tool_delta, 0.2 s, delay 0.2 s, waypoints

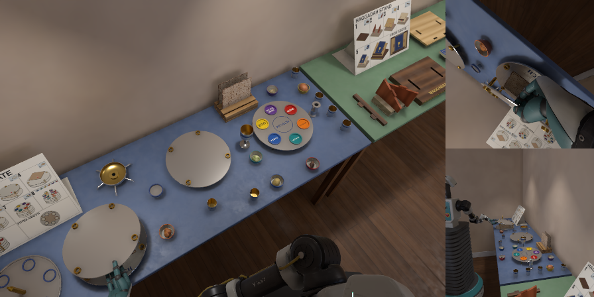R -344 1151 241, -41 -17 89, 5 98 21, 0, tips 14 39 124, 19 53 124, 2 54 125, -12 52 122, -27 58 109. Base. Camera 1268, 2 85 53, 100 -2 0

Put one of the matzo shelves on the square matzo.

R502516495491502507500t503536481i501483493m503484491r501497499l500500500 B500500501
